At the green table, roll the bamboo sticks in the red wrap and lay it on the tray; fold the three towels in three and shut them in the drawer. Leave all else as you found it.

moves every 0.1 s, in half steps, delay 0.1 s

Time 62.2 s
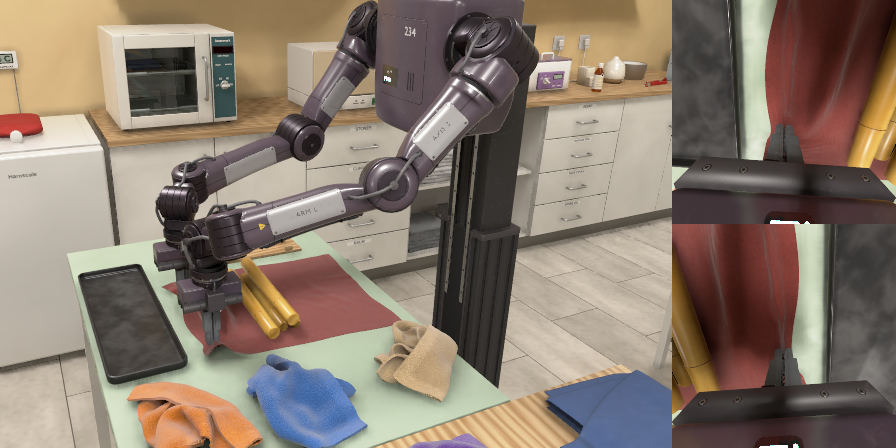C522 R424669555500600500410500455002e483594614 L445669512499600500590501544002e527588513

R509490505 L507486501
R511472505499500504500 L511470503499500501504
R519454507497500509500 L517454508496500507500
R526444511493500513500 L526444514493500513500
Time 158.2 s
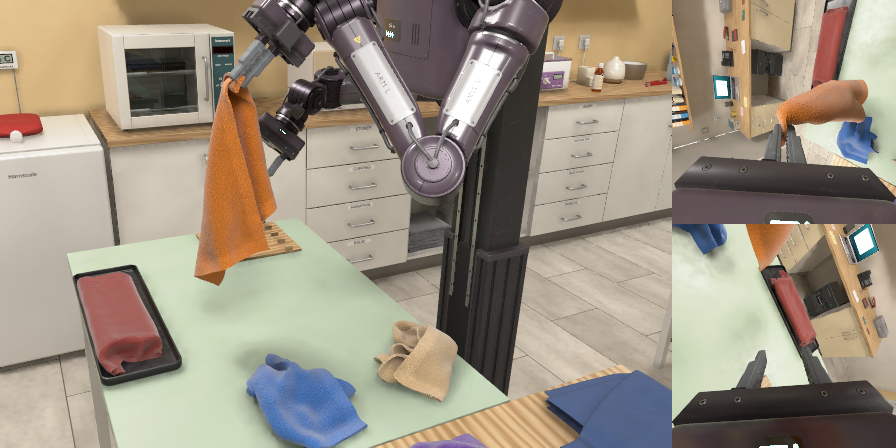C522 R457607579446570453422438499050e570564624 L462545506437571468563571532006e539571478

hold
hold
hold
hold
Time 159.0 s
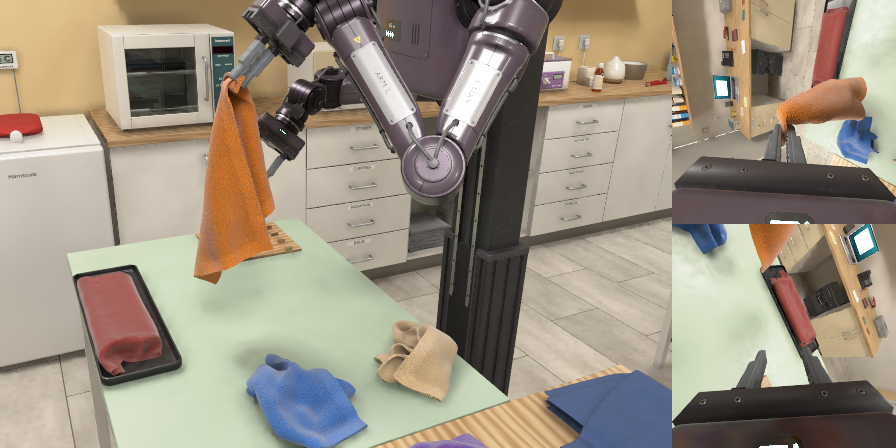C522 R457607579446570453422438499050e570564624 L462545506437571468563571532006e539571478

hold
hold
hold
hold
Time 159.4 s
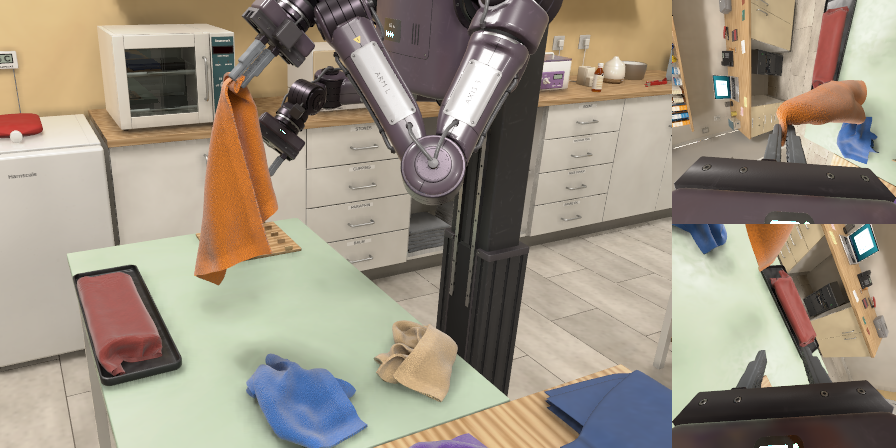C522 R457607579446570453422438499050e570564624 L462545506437571468563571532006e539571478

hold
hold
hold
hold
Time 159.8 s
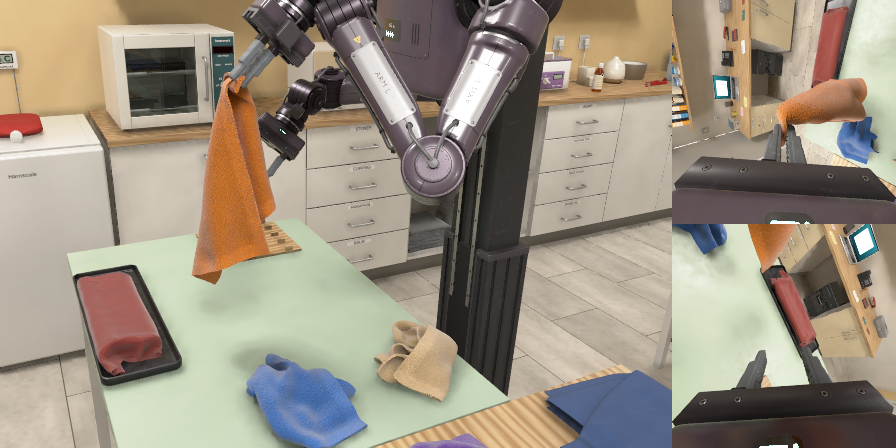C522 R457607579446570453422438499050e570564624 L462545506437571468563571532006e539571478

hold
hold
hold
hold
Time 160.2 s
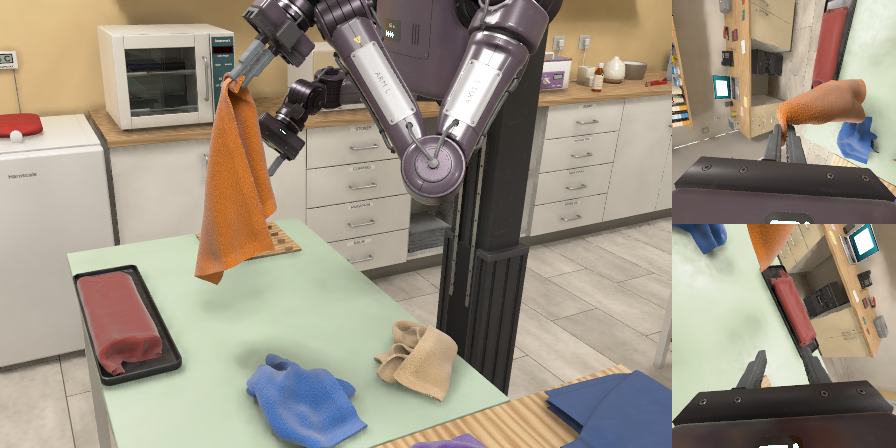C522 R457607579446570453422438499050e570564624 L462545506437571468563571532006e539571478

hold
hold
hold
hold
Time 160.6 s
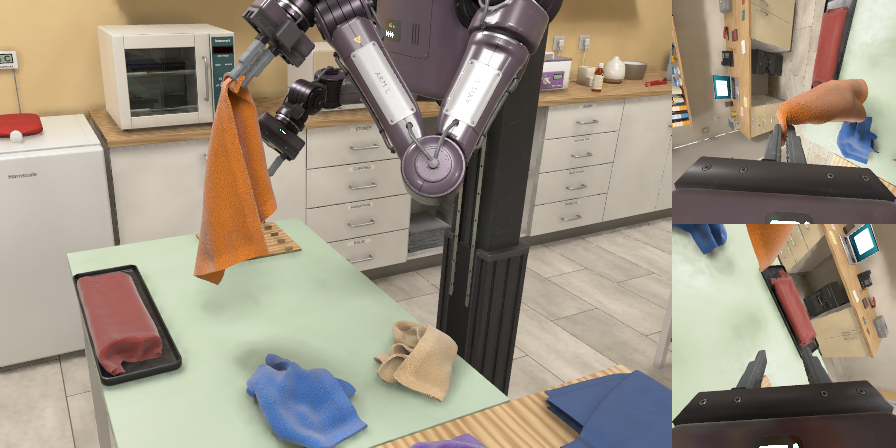C522 R457607579446570453422438499050e570564624 L462545506437571468563571532006e539571478

hold
hold
hold
hold
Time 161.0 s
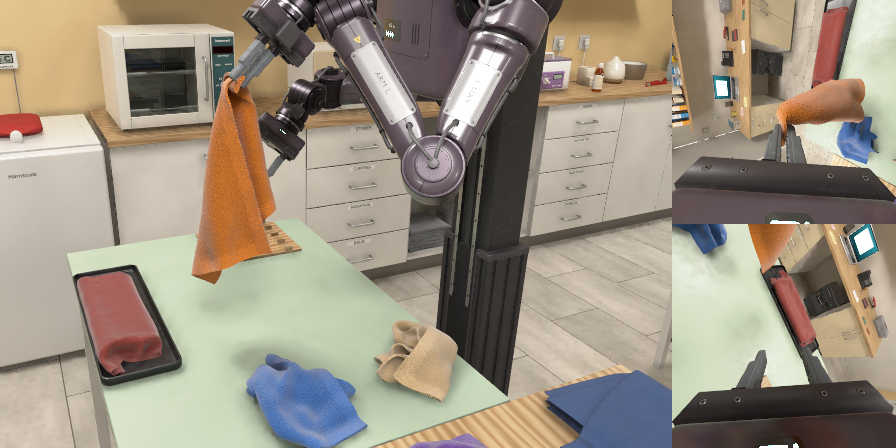C522 R457607579446570453422438499050e570564624 L462545506437571468563571532006e539571478

hold
hold
hold
hold
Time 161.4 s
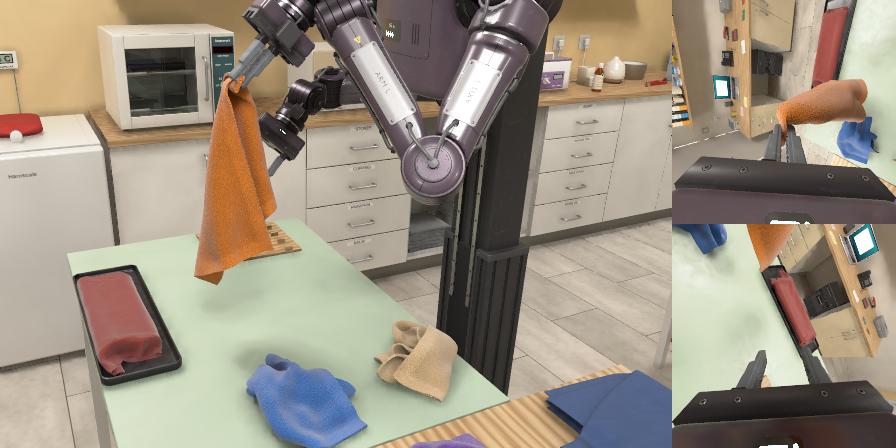C522 R457607579446570453422438499050e570564624 L462545506437571468563571532006e539571478

hold
hold
hold
hold
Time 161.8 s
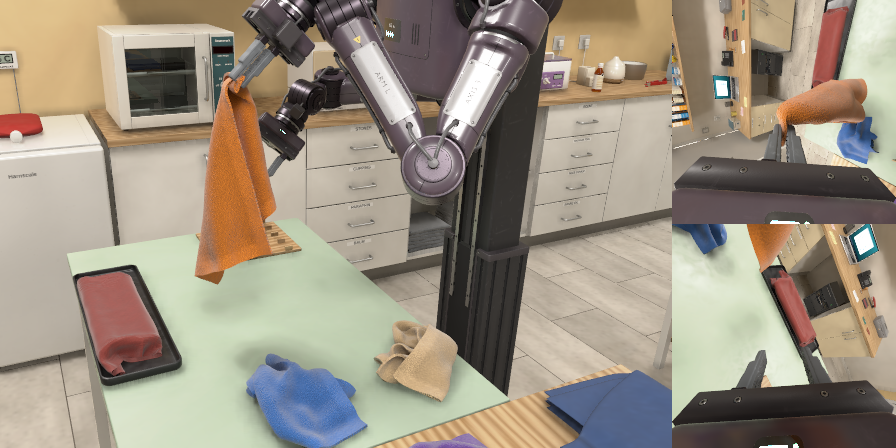C522 R457607579446570453422438499050e570564624 L462545506437571468563571532006e539571478

hold
hold
hold
hold
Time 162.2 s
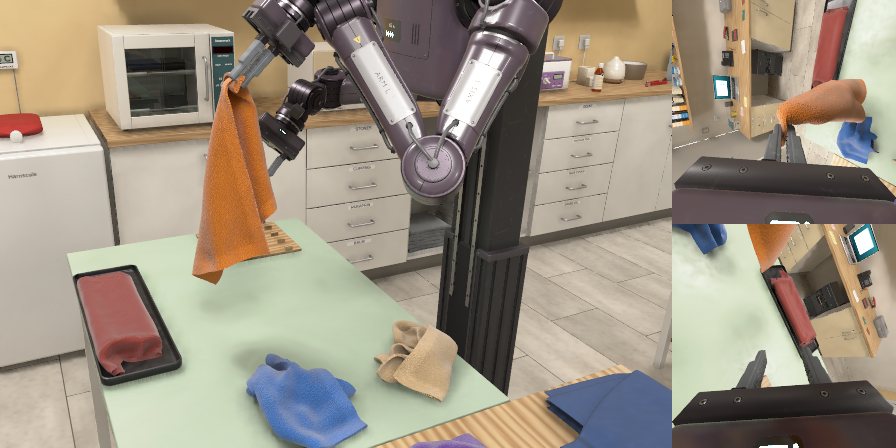C522 R457607579446570453422438499050e570564624 L462545506437571468563571532006e539571478

hold
hold
hold
hold
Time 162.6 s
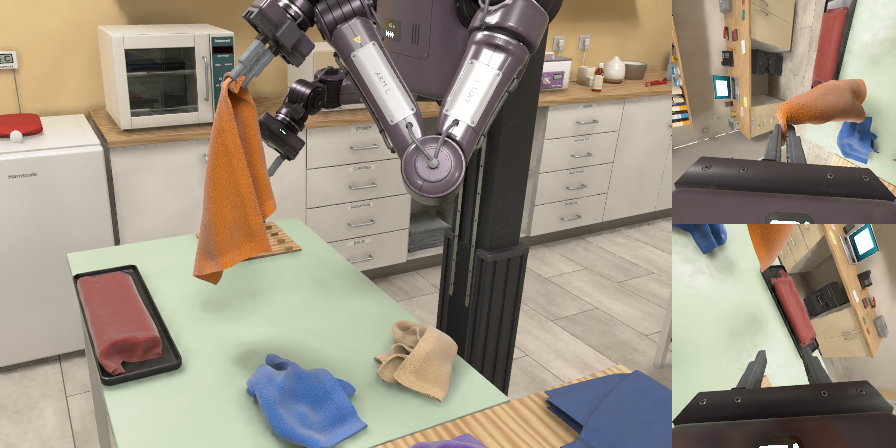C522 R457607579446570453422438499050e570564624 L462545506437571468563571532006e539571478

hold
hold
hold
hold
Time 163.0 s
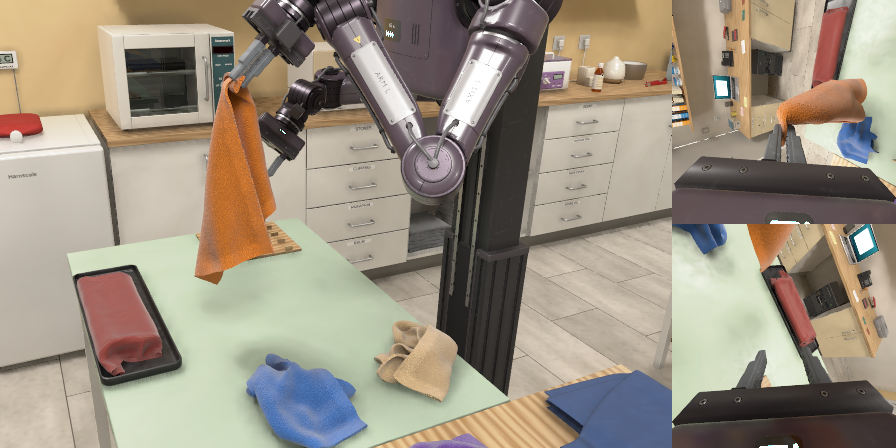C522 R457607579446570453422438499050e570564624 L462545506437571468563571532006e539571478

hold
hold
hold
hold
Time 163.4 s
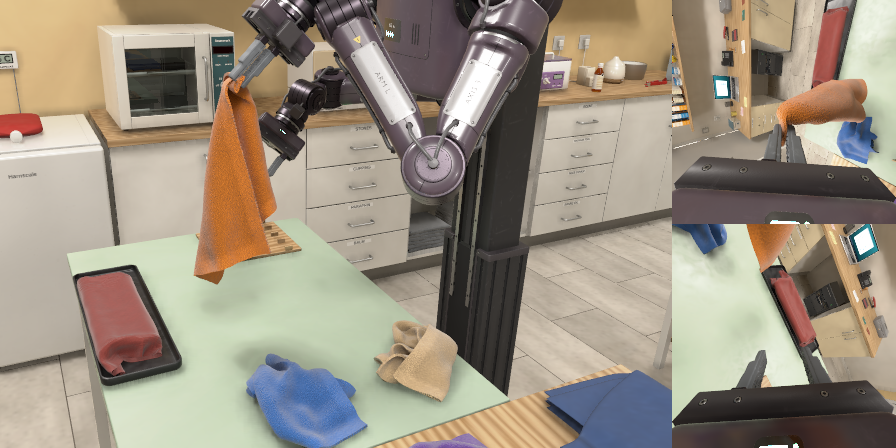C522 R457607579446570453422438499050e570564624 L462545506437571468563571532006e539571478

hold
hold
hold
hold
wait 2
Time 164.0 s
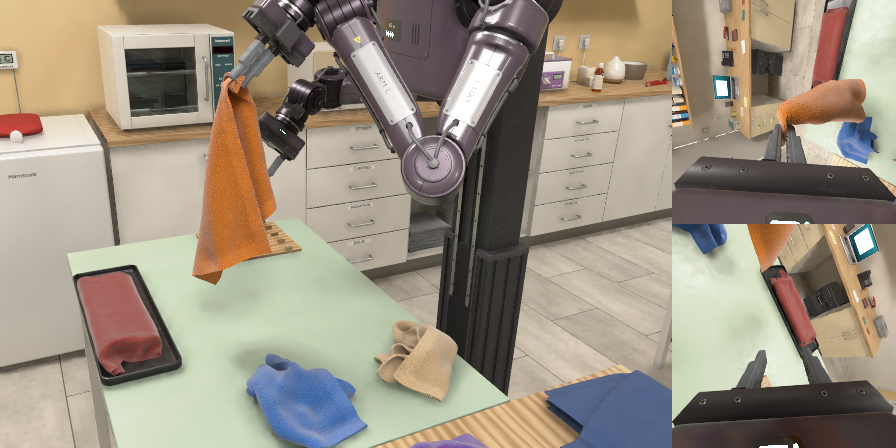C522 R457607579446570453422438499050e570564624 L462545506437571468563571532006e539571478

hold
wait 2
R490498502506500500500 L487496505492512503500
R480498503511500500500 L472494512485524505500
R475498503511500500500 L465494514482528505500
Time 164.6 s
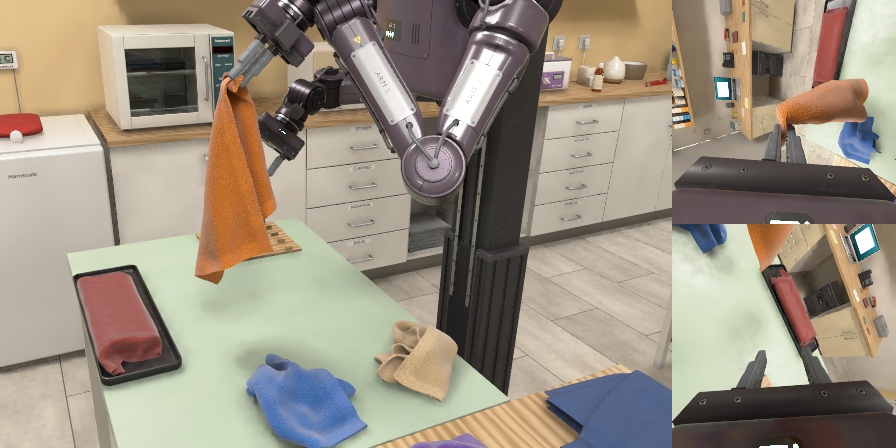C522 R456607579446571455422438498050e569565624 L461544507435570469564572528006e539571478

R475498503511500500500 L466494512482530505500
R475498503513498498500 L466494512482530505500
R475498503513498498500 L469494515483528506500
R466498504513500498500 L472500520489524509500
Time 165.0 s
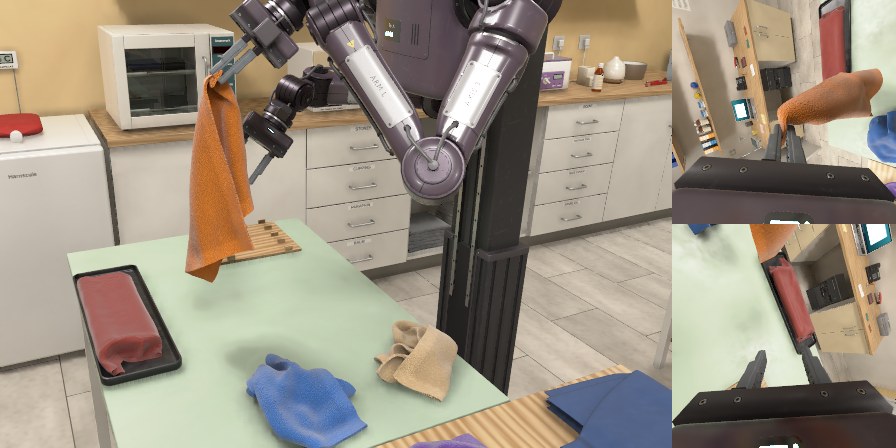C522 R450607580447575461421439491050e562571625 L452543509427564475565576503006e540572480

R458500501514500500500e439532494 L475506529495520509500
R453498500514498500500 L477510530499518507500
R452498498513498498500 L477510530500518508500
R452498501513500498500 L477512533500518508500
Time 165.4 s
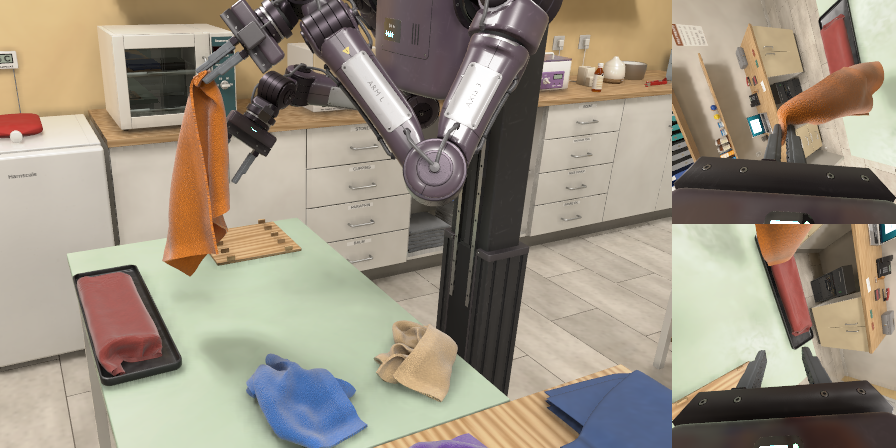C522 R440607580448579468421441484050e549577625 L446545515421559484561579489006e541573481

R456498500511500500500 L480510530500516508500
R475498501 L491504519500510506500
hold
R506496500500500500500
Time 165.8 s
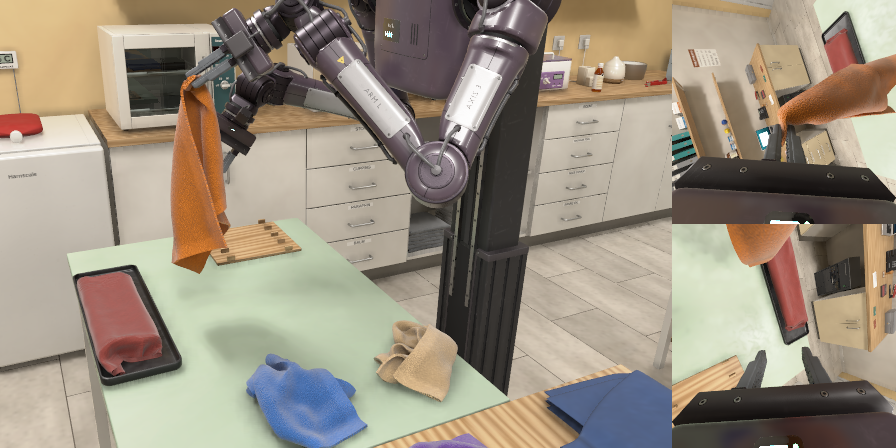C522 R431607580448582474420443480050e537581623 L441547521417555493555582483006e542574482

hold
hold
hold
hold
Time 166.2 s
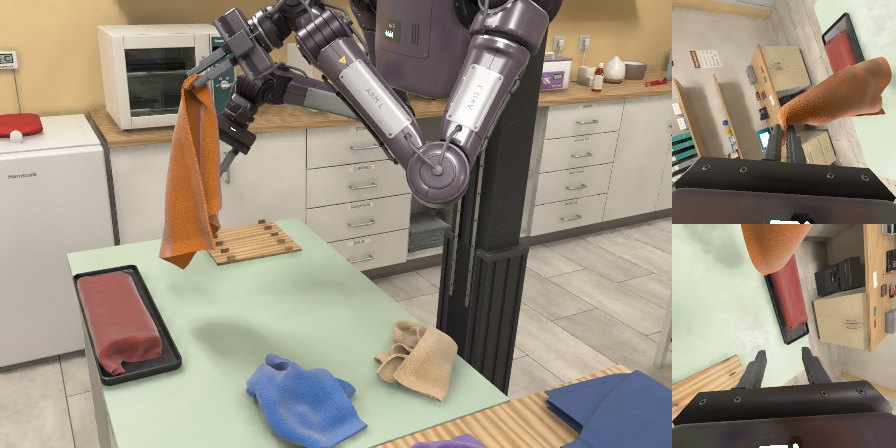C522 R431607580448582474420443480050e537581623 L441547521416554493555582483006e542574482

L501500499
hold
hold
L504498498
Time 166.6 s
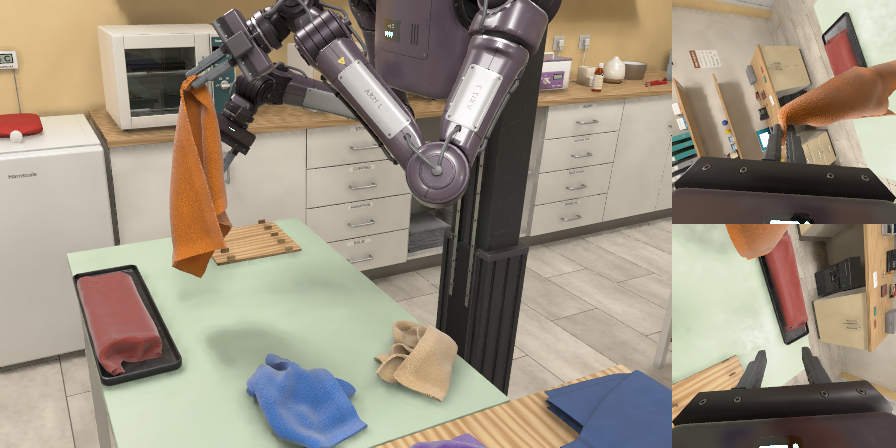C522 R431607580448582474420443480050e537581623 L441547521417555493555582483006e542574482

hold
hold
L501498499
L500498497 B498500500
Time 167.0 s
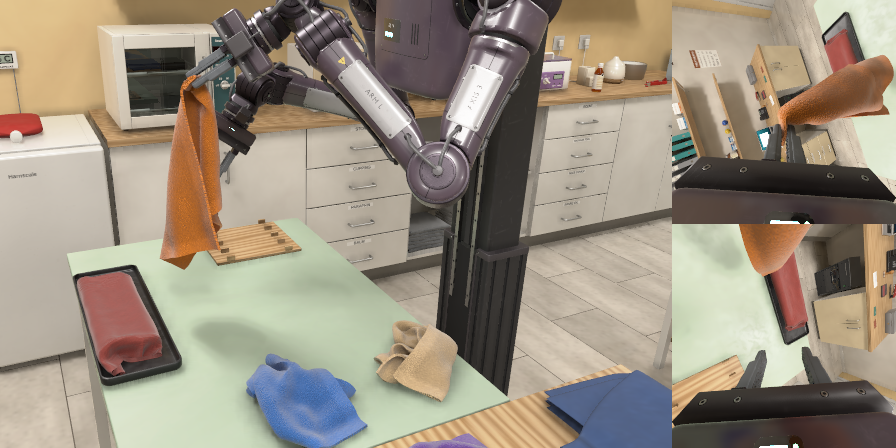C522 R431607580448582474420443480050e537581623 L441547521417555493555582483006e542574482

L497498494 B496499500
L496498493 B494499500
L493498493 B492498500
L488498489 B490498500
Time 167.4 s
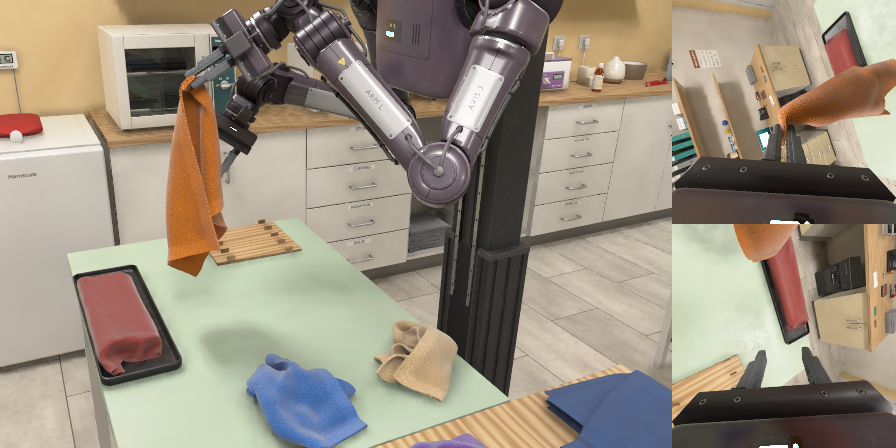C522 R432607581449582474420443480050e538581624 L441547520417555493555582483006e543574484

L487496485 B489497500
L484498485 B488497500
L481498482 B487497500
L480498481 B486497500
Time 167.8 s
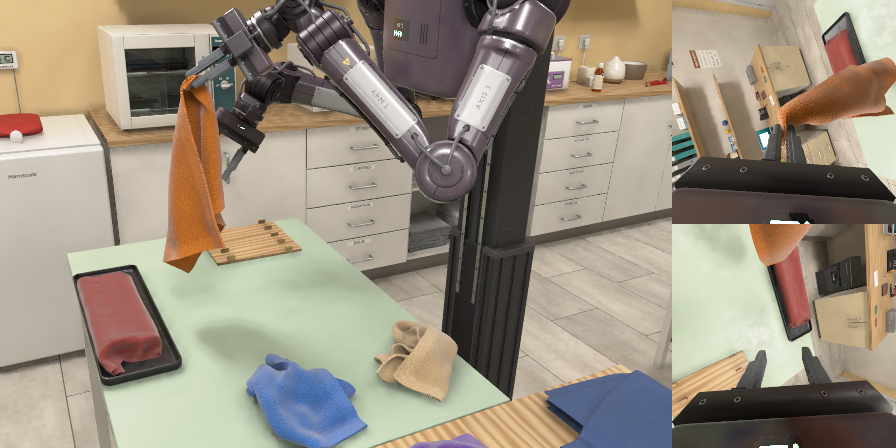C522 R436607584448582474420443480050e542581627 L441547521417555493555582483006e546575489

L480498478 B485497500
L480498481 B484497500
L481498482 B485497500
L481496479 B485497501
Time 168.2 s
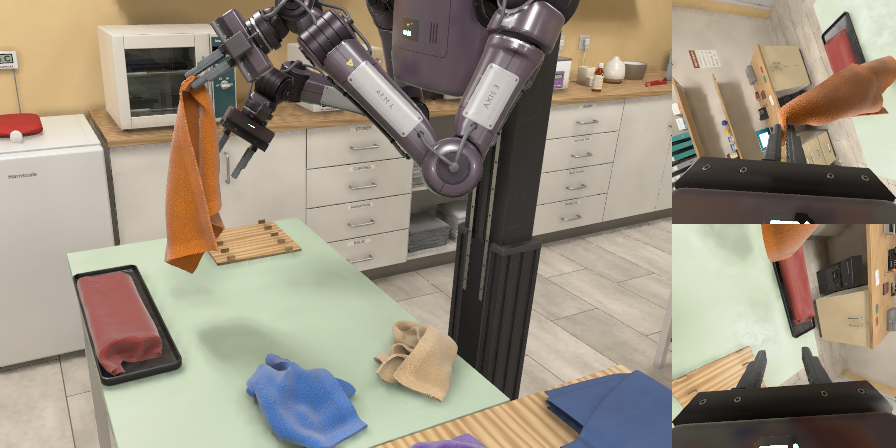C522 R441607588448582474420443480050e547581631 L441547521417555493555582483006e550575496

L480498481 B486497501
L481498482 B487497500
L486498486 B489497499
L488498486 B490498500
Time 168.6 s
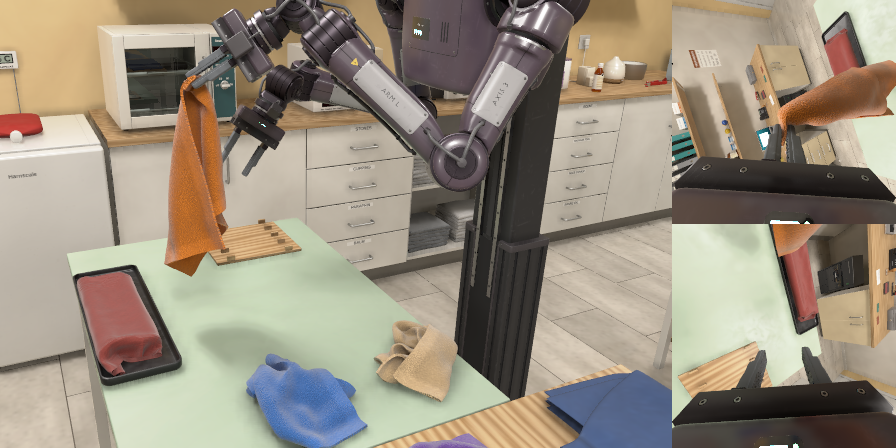C522 R446607592448582474420443480050e552581635 L441547520417555493555582483006e553574502

L490498488 B492498500
L494498489 B494499500
L498498493 B496499500
L500498497 B497500500
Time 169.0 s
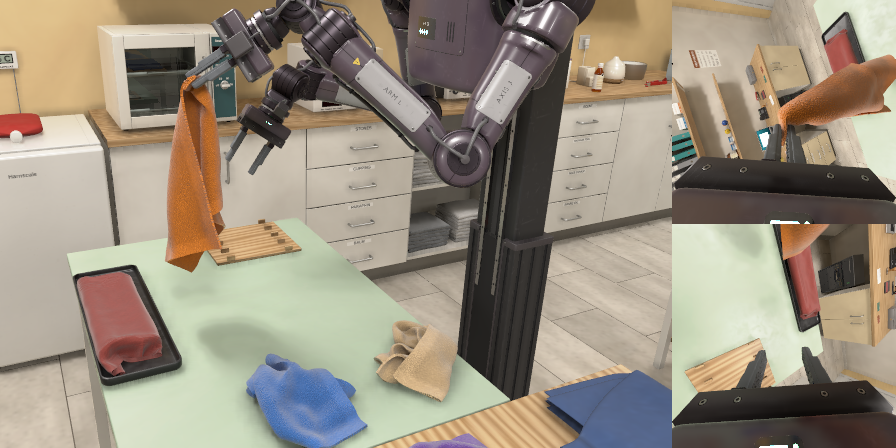C522 R449607595448582474420443480050e555581637 L441547521417555493555582483006e554573505

hold
hold
hold
hold
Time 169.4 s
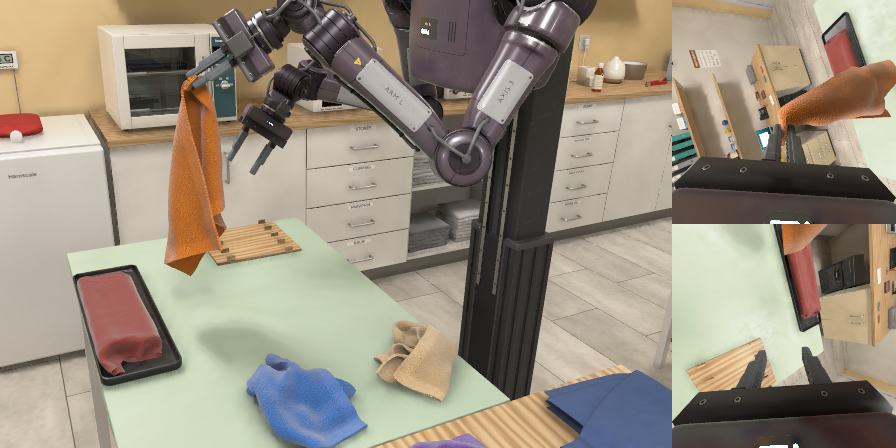C522 R450607595448582474420443480050e556581638 L441547521417555493555582483006e555573506

R503506500e496508499 L503506500e499508501
R503520500e496522499 L503520500e499520501
R503534500e496536502 L504534498e499534499
R503544500e497540509 L504544498e501540496
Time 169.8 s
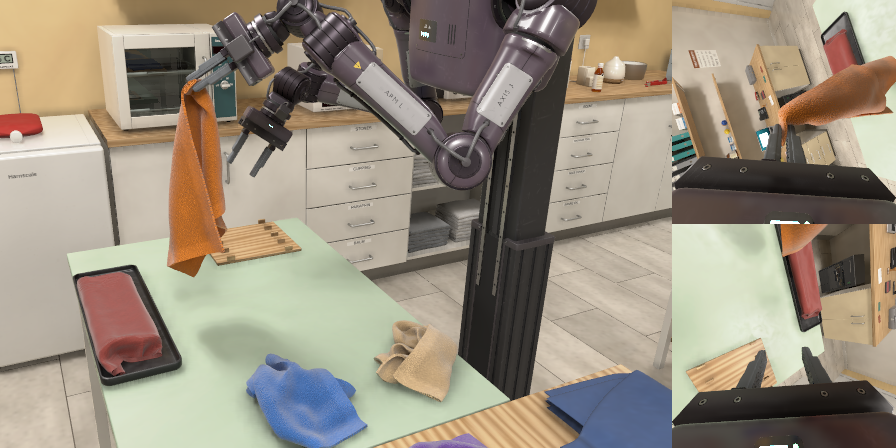C522 R450609595449582474420443480050e556583638 L441550521417555493555582483006e555575506

R504550498e499538516 L503550500e504542496
R504544498e499538507 L503544500e501540499
R503538500e496540499 L504538498e497538500
R501538499e496542499 L504536498e497538500
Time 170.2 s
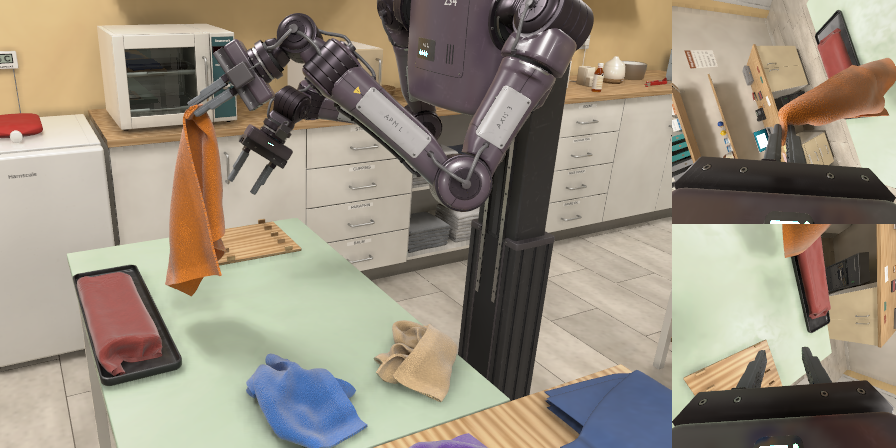C522 R450620595449582474420443480050e556592640 L441560521417555493555582483006e556585505

R501538499e496542499 L504536498e497540500
R503540500e496542499 L503538500e499540501
R503538500e496542499 L503538500e499540501
R503536500e496542496 L503538500e497540500
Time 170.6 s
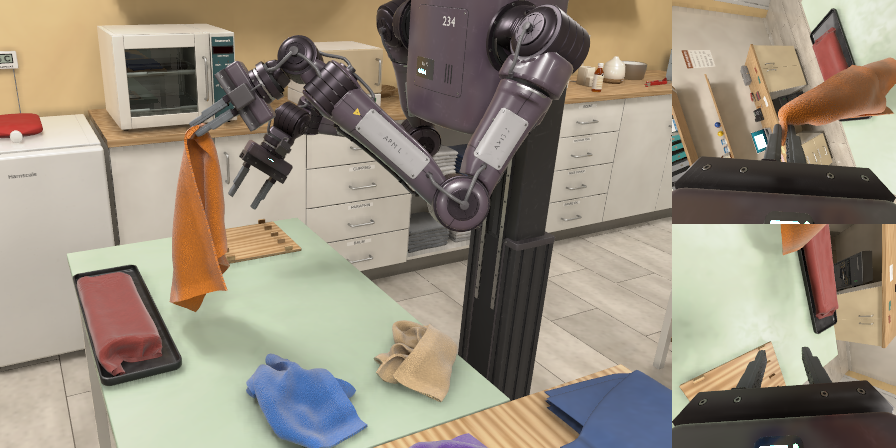C522 R450629595448582474420443480050e556601640 L441569521417555493555582483006e556594505

R503530500e494544486 L504530498e493538504
R503518500e492538479 L504518498e492530509
hold
hold
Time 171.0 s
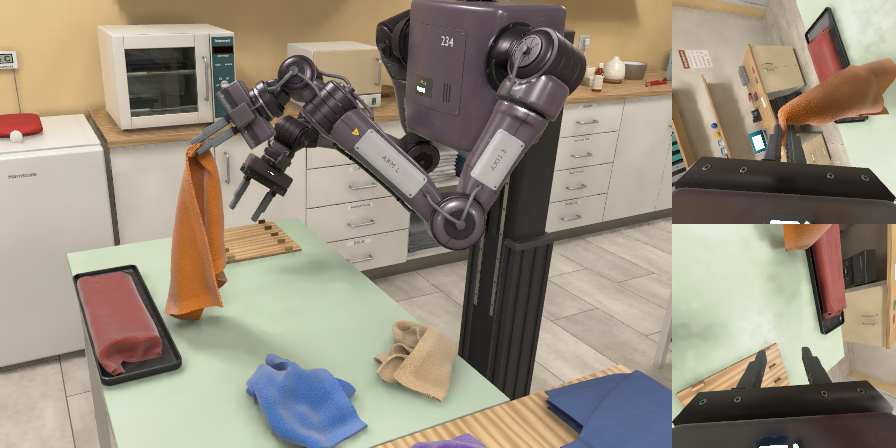C522 R450636595448582474420443480050e556610638 L441576521417555493555582483006e555602506

hold
hold
hold
L521514509503498497500
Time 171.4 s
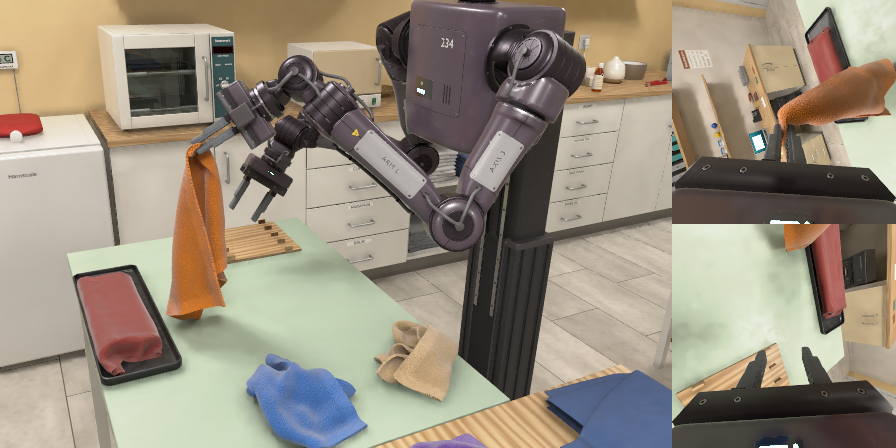C522 R450636595448582474420443480050e556610637 L441576521417555493555582483006e555602506

L542528520507494493500
L550532523508494491500
L550532523510494490500
L550532523510494490500
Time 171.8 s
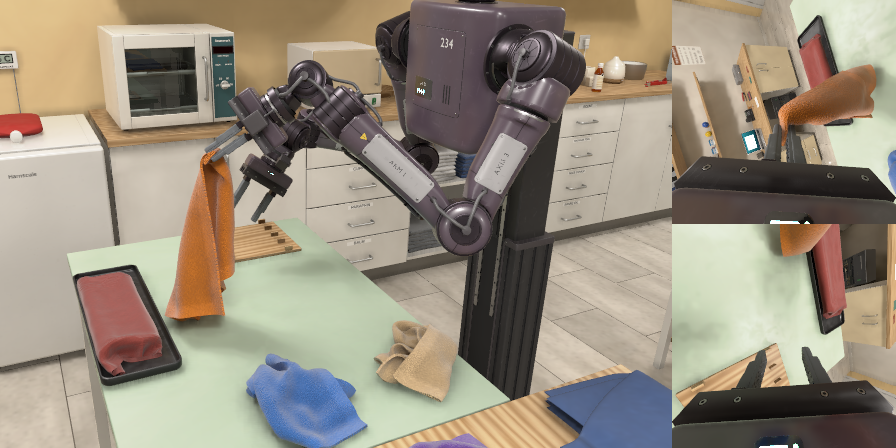C522 R450636595449582474420443480050e556610638 L448581524419558492559580488006e559604505

R501498499 L549534524510494490500
L544540520508492488500
L541546517507490487500
L539548517507492487500
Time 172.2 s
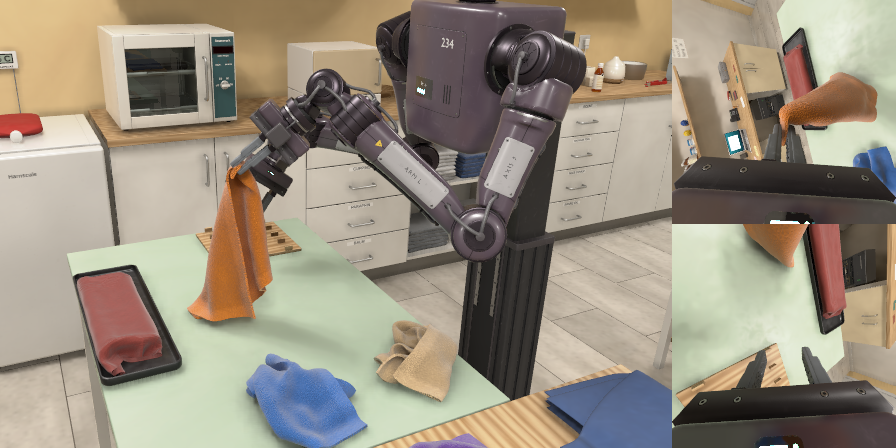C522 R450636595448582474420443480050e556610637 L458589529425565493566575497006e566607505

L539548517508492488500
L540548519508492488500
L540548519508492488504
L540546519508492488500
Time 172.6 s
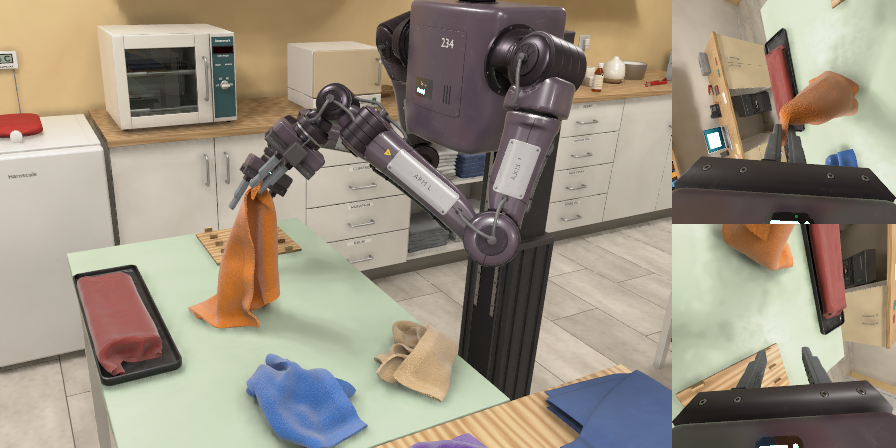C522 R450636595449582474420443480050e555610637 L466600533431572492572569505006e572608502

L539548517507490487500
L539548517507490487500
L539548517508492488500
L539548520508492488500
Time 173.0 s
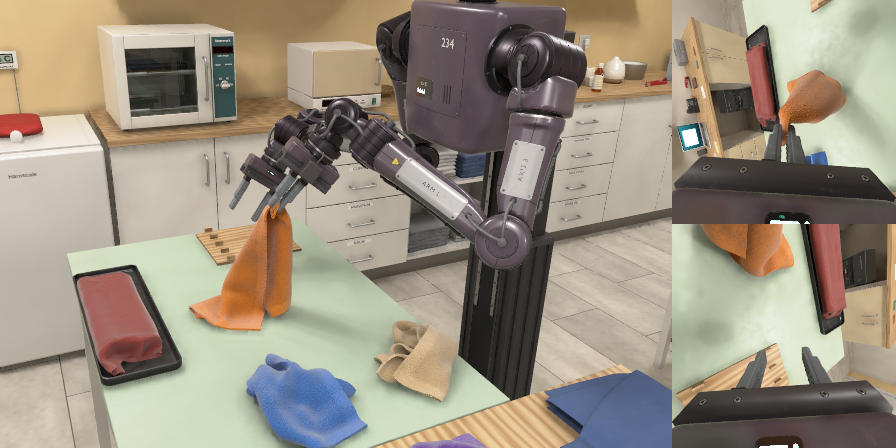C522 R450636595448582474420443480050e555610637 L474611537439579491577562514006e576608500

L540548519507492487500
L537548516505492486500
L534550516505492486500
L534552516504490484500
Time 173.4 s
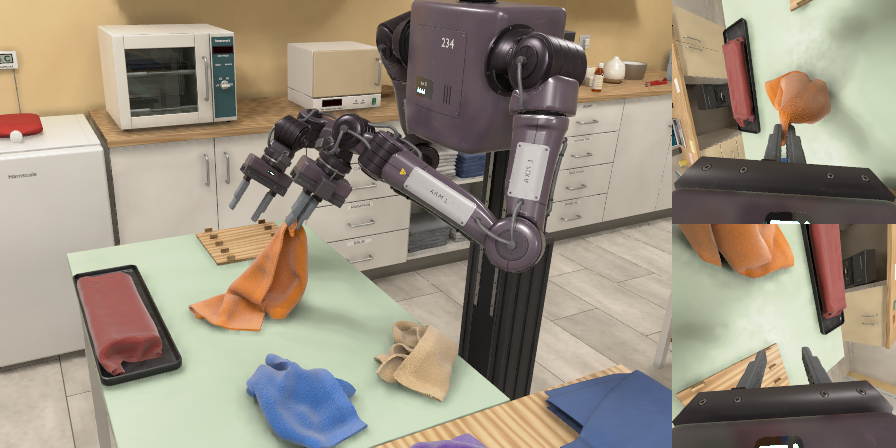C522 R450636595448582474420443480050e555610637 L482621541447584492582553522006e581609499

L533550515504490484500
L533550515504492484500
L534550516504492484500
L534550516504492484500
